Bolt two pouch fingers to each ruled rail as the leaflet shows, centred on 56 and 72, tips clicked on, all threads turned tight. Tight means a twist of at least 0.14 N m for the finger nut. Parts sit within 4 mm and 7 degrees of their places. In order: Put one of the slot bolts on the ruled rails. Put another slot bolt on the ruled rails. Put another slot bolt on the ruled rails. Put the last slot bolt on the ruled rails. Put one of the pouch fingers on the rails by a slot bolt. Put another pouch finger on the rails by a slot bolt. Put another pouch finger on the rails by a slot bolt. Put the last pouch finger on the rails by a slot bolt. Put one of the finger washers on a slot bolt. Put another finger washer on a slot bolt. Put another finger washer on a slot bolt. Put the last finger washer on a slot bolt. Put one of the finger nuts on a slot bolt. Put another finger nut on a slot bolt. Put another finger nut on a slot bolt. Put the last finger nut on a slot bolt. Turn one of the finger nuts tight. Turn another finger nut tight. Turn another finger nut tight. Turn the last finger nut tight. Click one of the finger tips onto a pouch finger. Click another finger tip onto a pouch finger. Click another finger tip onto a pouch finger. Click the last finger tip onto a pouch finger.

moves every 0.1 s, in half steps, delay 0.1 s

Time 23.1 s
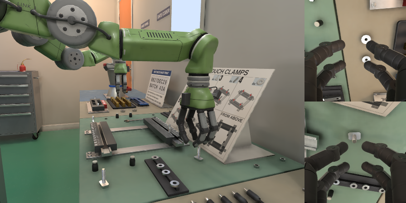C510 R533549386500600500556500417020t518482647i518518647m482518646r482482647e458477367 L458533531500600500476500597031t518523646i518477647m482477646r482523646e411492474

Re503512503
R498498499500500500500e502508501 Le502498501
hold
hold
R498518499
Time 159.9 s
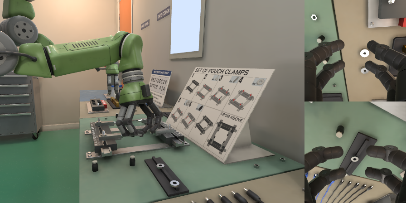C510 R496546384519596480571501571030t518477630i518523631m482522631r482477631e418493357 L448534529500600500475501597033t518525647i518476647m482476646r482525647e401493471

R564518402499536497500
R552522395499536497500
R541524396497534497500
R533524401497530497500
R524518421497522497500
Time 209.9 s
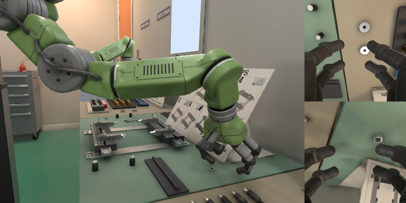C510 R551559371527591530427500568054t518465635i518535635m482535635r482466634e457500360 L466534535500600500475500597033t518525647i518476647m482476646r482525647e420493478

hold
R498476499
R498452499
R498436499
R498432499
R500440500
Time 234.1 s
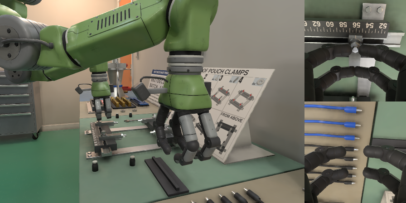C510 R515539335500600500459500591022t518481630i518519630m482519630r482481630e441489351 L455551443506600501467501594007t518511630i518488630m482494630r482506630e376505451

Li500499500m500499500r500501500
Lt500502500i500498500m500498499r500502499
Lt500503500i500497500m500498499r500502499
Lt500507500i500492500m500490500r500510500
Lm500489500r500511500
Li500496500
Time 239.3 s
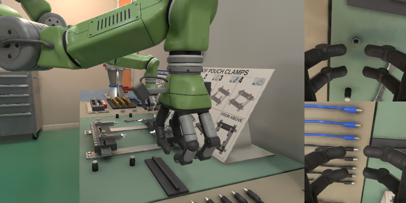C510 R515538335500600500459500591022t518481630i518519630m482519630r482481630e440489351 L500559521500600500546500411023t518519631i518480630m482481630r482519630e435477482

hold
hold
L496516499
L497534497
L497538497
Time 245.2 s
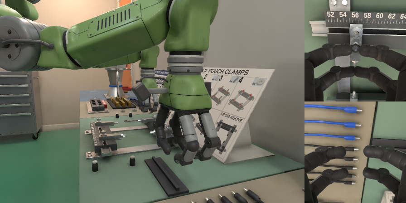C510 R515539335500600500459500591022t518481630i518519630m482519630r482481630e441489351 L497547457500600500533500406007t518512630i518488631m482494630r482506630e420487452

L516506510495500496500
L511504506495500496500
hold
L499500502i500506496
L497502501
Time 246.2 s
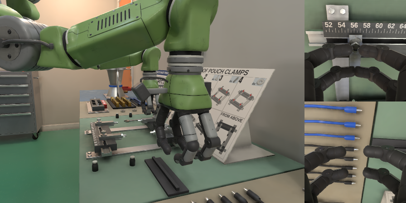C510 R515539335500600500459500591022t518481630i518519630m482519630r482481630e441489351 L500550459503600496533495406007t518512630i518488631m482494630r482506630e422488454

hold
hold
L497502501
L497504501
L498504499
hold
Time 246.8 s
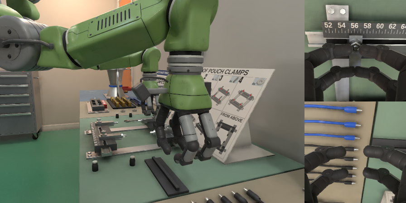C510 R515539335500600500459500591022t518481630i518519630m482519630r482481630e441489351 L500551459503600496533495406007t518512630i518488631m482494630r482506630e421488454

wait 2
Lt500498499i500503499m500503499r500497499
Lt500499500i500501500m500501500r500499500
Lt500501500i500499500m500499500r500501500
Lt500502500i500498500m500498500r500502500
Lt500503500i500497500m500498499r500502499
L497498501t500504500i500496500m500497499r500503499
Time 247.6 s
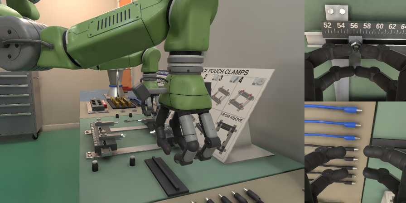C510 R515539335500600500459500591022t518481630i518519630m482519630r482481630e441489351 L500551458503600496533495406009t518513631i518488630m482492631r482507631e421488454

Lt500508500i500491500m500489500r500512500
Lt500508500i500491500m500487500r500513500
Lt500505500i500494500
Lm500494500
hold
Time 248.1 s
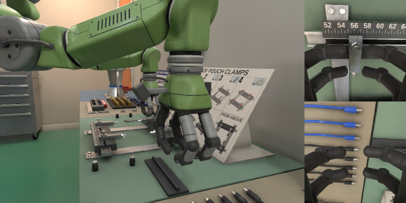C510 R515539335500600500459500591022t518481630i518519630m482519630r482481630e441489351 L500551459503600496533495406027t518522631i518479630m482482630r482518630e421488454

hold
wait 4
L497492501
L497480501
L496474501502500501500
L491478497507500505500
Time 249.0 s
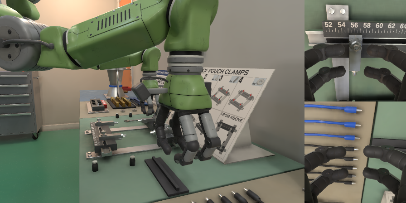C510 R515539335500600500459500591022t518481630i518519630m482519630r482481630e441489351 L500549459503600496533495406028t518522631i518478631m482478630r482521630e421488454

L489486494508500507500
hold
L496498501
hold
hold
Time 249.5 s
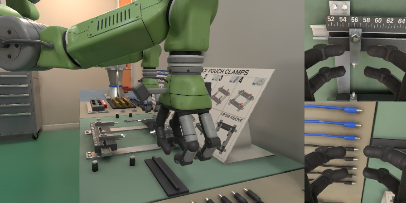C510 R515539335500600500459500591022t518481630i518519630m482519630r482481630e441489351 L499546458500600500533500406028t518522631i518478631m482478630r482521630e422486453

hold
L487518495500498500500
L479536493
L481544493
L491534497
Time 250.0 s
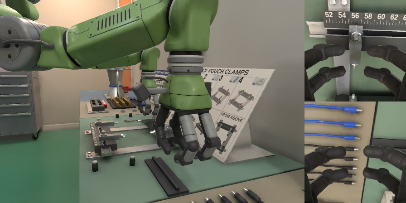C510 R515539335500600500459500591022t518481630i518519630m482519630r482481630e441489351 L497549457499600500534500406028t518522631i518478631m482478630r482521630e420488452

L496520501
hold
hold
hold
Lt500494500i500505500m500505500r500496500
hold
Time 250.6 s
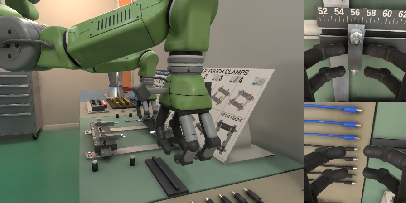C510 R515539335500600500459500591022t518481630i518519630m482519630r482481630e441489351 L496555457500600500534500406028t518522631i518478631m482478630r482521630e419490452

Lt500495500i500505500r500496500
Lt500497500i500505500m500505500r500496500
Lt500498500r500496500
Lt500502500i500501500m500501500r500499500
Lt500500499i500503498m500502499r500498499
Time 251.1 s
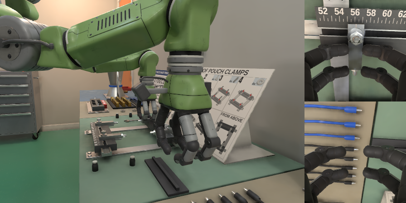C510 R515539335500600500459500591022t518481630i518519630m482519630r482481630e441489351 L496555457500600500534500406016t518516631i518484631m482484631r482516630e419490452

Lt500498498i500505497m500504498r500496498
Lt500498498
Lt500497498i500505498m500505498r500495498
Lt500497499
L499500504
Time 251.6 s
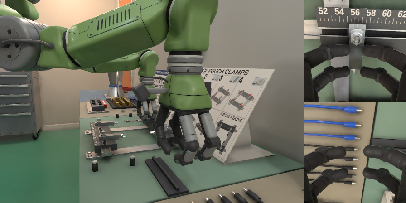C510 R515539335500600500459500591022t518481630i518519630m482519630r482481630e441489351 L496555457500600500534500406015t518516630i518485630m482485630r482516630e419490452

Li500506498m500506497r500494497
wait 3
Lt500498499i500503499m500503499r500497499
Lt500499500i500501500m500501500r500499500
Lt500501500i500499500m500499500r500501500
Lt500502500i500498500m500498500r500502500
L497502503t500503500i500497500m500497500r500503500
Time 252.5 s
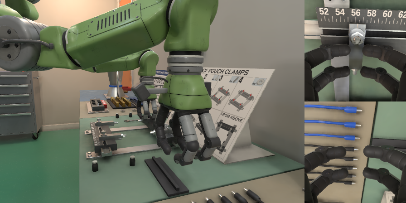C510 R515539335500600500459500591022t518481630i518519630m482519630r482481630e441489351 L496555457500600500534500406015t518516630i518486630m482485630r482516630e419490452

Lt500504500i500496500m500496500r500504500
L497498501499502497500t500504500i500496500m500496500r500504500
Lt500502500i500496500r500502500
L497498501500500500500m500498500
Lr500501500
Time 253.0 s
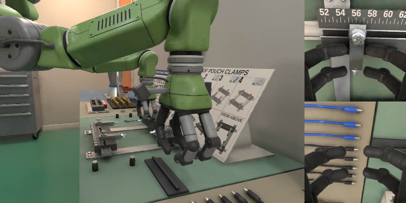C510 R515539335500600500459500591022t518481630i518519630m482519630r482481630e441489351 L496555457500600500533500406024t518521630i518481630m482481630r482520630e418490452

hold
Lm500499500
L498498499
hold
L498488499
L497472501
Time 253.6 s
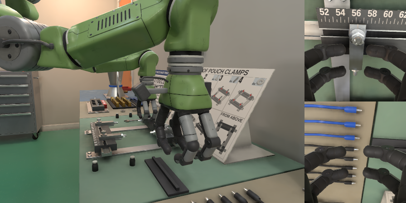C510 R515539335500600500459500591022t518481630i518519630m482519630r482481630e441489351 L496555457500600500534500406026t518522630i518479630m482479630r482522630e419490452

L497462501
L497464501
L497474501
L497486501
hold
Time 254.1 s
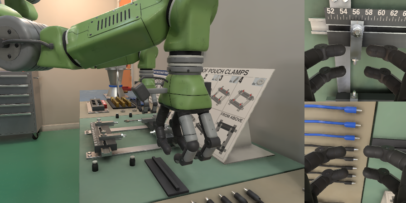C510 R515539335500600500459500591022t518481630i518519630m482519630r482481630e441489351 L496547457500600500534500406026t518522630i518479630m482479630r482522630e419488452

hold
hold
B495500500
B483499500
B469498499
B462498499
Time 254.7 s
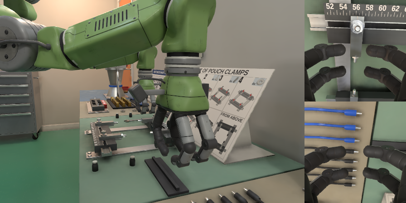C510 R514539335499600500459500591022t518481630i518519630m482519630r482481630e438489350 L494548457499600500534500406026t518522630i518479630m482479630r482522630e416487451

B467498499
B481499500
hold
hold
L513510507
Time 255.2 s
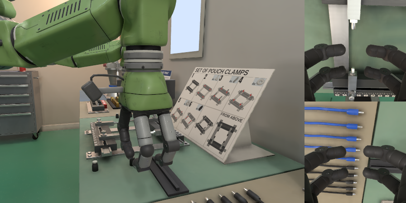C510 R499538329501600500459500591022t518481630i518519630m482519630r482481630e425489345 L480546451501600500533500406026t518522630i518479630m482479630r482522630e403488446

hold
hold
hold
hold
hold
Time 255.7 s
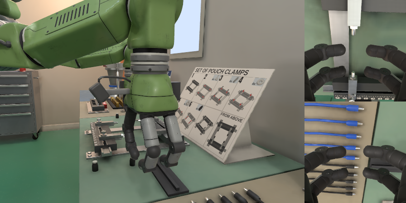C510 R500538329500600500459500591022t518481630i518519630m482519630r482481630e425489345 L482546451500600500533500406026t518522630i518479630m482479630r482522630e404488446

hold
hold
R485500524500482500500t500501500 L499496497500480500500
R470502549500462500500 L502494494500458500500t500497499i500503499m500503499r500497499
R462506571500446500500 L508492496500440500500t500498500i500502500m500502500r500498500
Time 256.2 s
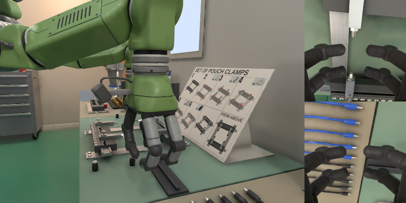C510 R500539332500600500451500587022t518481630i518519630m482519630r482481630e425490346 L483547451500600500542500409026t518521630i518479630m482479630r482522630e404488446

R460508583500436500500 L511494498500430500500
R458510589500432500500 L516494497501426498500t500497500i500504499m500504499r500496499
R454510588502432501500 L518492496501426498500t500501500i500501500m500501500r500499500
R453510585502432501500 L518492498500426500500t500498499i500504499m500504499r500496499
R451510584502432501500 L515494499500426500500t500500501i500499501m500499501r500501501
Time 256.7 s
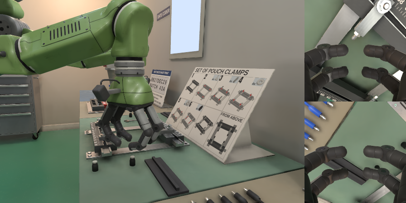C510 R489541354500600499411501546021t518482630i518519630m482519630r482481630e413493351 L487545450500600500588500452020t518519630i518483630m482482630r482518629e408488446

R451510584502432501500 L516494502500426500500
R453510585502430501500 L518494502500426500500
R453510583502430501500 L520494505500424500500
R452510581501432503500 L519496507500424500500i500499500
R453508579501432503500 L518496509501426498500
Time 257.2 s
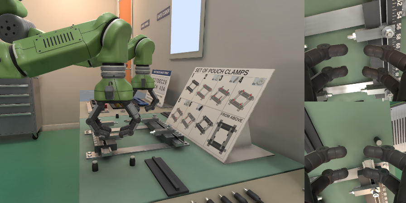C510 R478543374501600499400501491021t518482630i518519630m482519630r482481630e404496352 L492544450499600500599501511020t518518631i518482630m482482630r482519630e414487446

R454510577502432501500 L518496509501426498500
R452510574502432501500 L518496510500426500500
R454508575502432501500 L518498510500426500500
R457508572502434501500 L515498512500424500500
R462508565502440501500 L514498514501424498500
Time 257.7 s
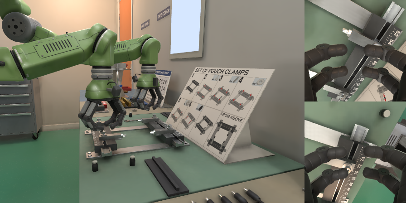C510 R466545394500600499424500435021t518482630i518519630m482519630r482481630e402497352 L498543453499600500570500571021t518518631i518481630m482482630r482519630e420486447

R469508551502452501500 L514498515501426498500
R477504534502466501500 L512500515500426500500
R488502517502482501500 L509500516500426500500
L507500515500426500500
R497500501 L505500515500426500500
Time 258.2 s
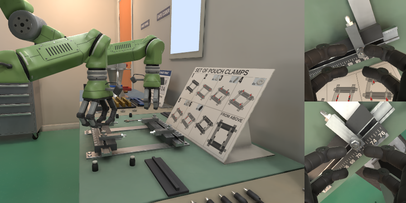C510 R460547406500600500455500411021t518482630i518519630m482519630r482481630e404499353 L502543458500600500503500600021t518518631i518481630m482482630r482519630e424485449

L505502515500426500500
L503502516501424498500
L501502515501424498500
L498504512500426500500
L499504510500426500500
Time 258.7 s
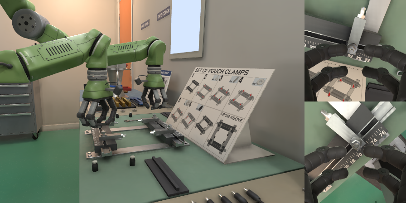C510 R460547406500600500455500411021t518482630i518519630m482519630r482481630e404499353 L504544461500600500445500583021t518518631i518481630m482482630r482519630e426485451

L499504510500426500500
L497504509500426500500
L497504509500426500500
L494506506500426500500
L494506506500426500500
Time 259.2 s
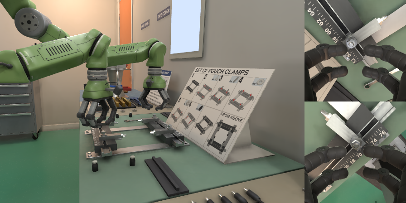C510 R460547406500600500455500411021t518482630i518519630m482519630r482481630e404499353 L504546464500600500403500525021t518518631i518481630m482482630r482519630e427485452

L494506504500432500500
L495502502500446500500
L496500501500462500500
L496500499500478500500
L496500499
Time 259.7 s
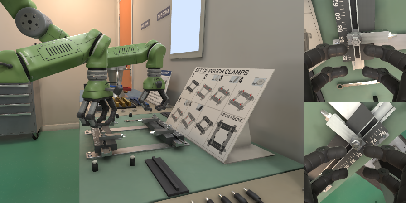C510 R460547406500600500455500411021t518482630i518519630m482519630r482481630e404499353 L504547465500600499403499476021t518518631i518481630m482482630r482519630e426486453

hold
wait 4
R498502499 L494498498
hold
hold
hold
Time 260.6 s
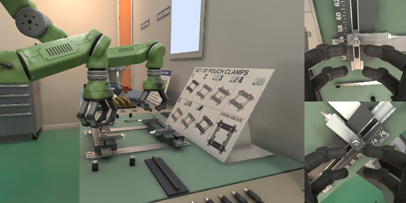C510 R460547406500600500455500411021t518482630i518519630m482519630r482481630e404499353 L504547465500600499403500474021t518518631i518481630m482482630r482519630e426486453

R495506496498482499500 L492504497502480501500
R494510494498464499500e507516505 L491510495502460501500e508494501
R494512492500458500500 L490512492501450498500e503498499
R496512492500460500500 L489512494501452498500e498500499
R498516495500474500500 L491516495500468500500e504500499
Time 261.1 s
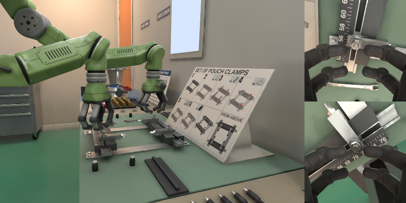C510 R459549405500600500477500403021t518482630i518519630m482519630r482481630e403501353 L503549464500600500414500449021t518518631i518481630m482482630r482519630e425487452

R497518497500488500500 L494518498500486500500
R497512497500496500500 L496512499500496500500
R498504499
hold
hold
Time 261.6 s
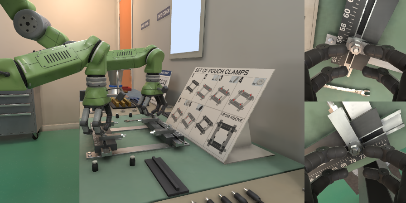C510 R459552404500600500486500401021t518482630i518519630m482519630r482481630e403503352 L502552463500600500420500440021t518518631i518481630m482482630r482519630e425488452

Rt500502500i500498500m500497500r500502500 Lt500497500i500503500m500502500r500498500
Rt500505500i500495500m500495500r500505500 Lt500495500i500505500m500505500r500495500
Lt500495500
Rt500504500i500495500m500495500r500505500 Lt500496500i500505500m500505500r500495500
Rt500503500i500495500m500495500r500505500 Lt500497500i500505500m500505500r500495500
Rt500503500i500495500m500495500r500505500 Lt500502500i500499500m500505500r500495500
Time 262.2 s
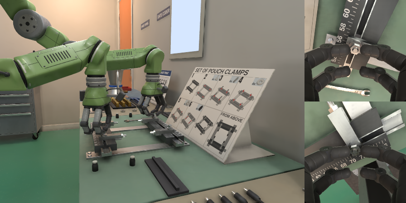C510 R459552404500600500486500401012t518486630i518514630m482514630r482486630e403503352 L502552463500600500420500440011t518513631i518486631m482486630r482514630e424488452

Rt500498500i500501500m500495500r500505500 Lm500505500r500495500
Rm500495500r500505500 Li500499499m500505500r500495500
Rm500495500r500505500 Lm500505500r500495500
Rt500502499i500498499m500499499r500501499 Lt500498499i500502499m500501499r500499499
Rt500505498i500493497m500496497r500504497 Lt500494498i500506498m500504497r500496497
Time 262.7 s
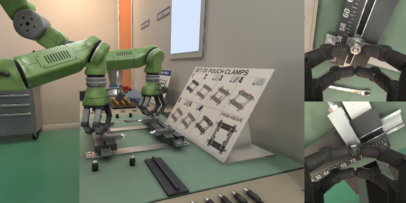C510 R459552404500600500486500401013t518486631i518514631m482507631r482492631e403503352 L502552463500600500420500440014t518515631i518485630m482493631r482508631e424488452

Rt500508497i500489495m500492494r500508494 Lt500494500i500505501m500503500r500497500
Rt500506497 Lt500499500i500501500m500501500r500499500
Rm500493496r500507496 Lt500498498i500504497m500505497r500495497
Rt500506497i500490495m500492496 Lt500495496i500509494m500509494r500491494
Rt500507497i500489495r500508496 Lt500494496i500510494m500510494r500490494
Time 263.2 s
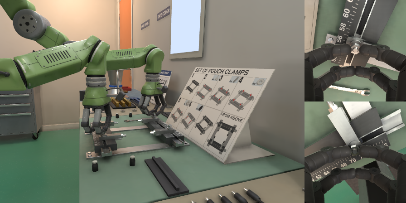C510 R459552404500600500486500401009t518488630i518512630m482506629r482494629e403503352 L502552463500600500420500440010t518513631i518487631m482493631r482507631e424488452

Rt500507496m500491495r500509495 Lt500493496m500510494r500490494
Li500510495
hold
R498500499 Lt500493497
R498500499500504500500 L497498501500504500500
R499500504500526500500 L501498503500526500500
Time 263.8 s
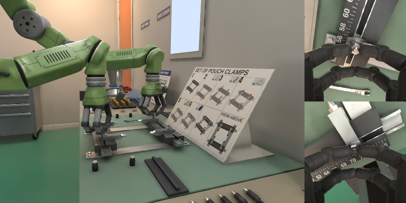C510 R459551404500600500486500401009t518488631i518512631m482506629r482494629e403503352 L502552463500600500420500440008t518512630i518488630m482494630r482506630e424488452

R501500509500554500500 L505500504500554500500
R504502512500582500500 L509500503500582500500
R506502513500600500500 L511500504501600498500
R509502512500610500500 L513500500500610500500
R511502510500612500500 L514500496500612500500
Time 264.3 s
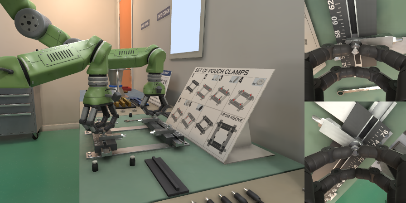C510 R460551407500600499437500423007t518489630i518512631m482506629r482494629e404501354 L504552464500600500400500490008t518512630i518487630m482494630r482506630e427485453

R513502507500612500500 L513500494500610500500
R514502503501610498500 L510500491500610500500
R515502499501610498500 L508500488500612500500
R516502497500610500500 L505500485500612500500
R515502493500612500500 L503500484501610498500
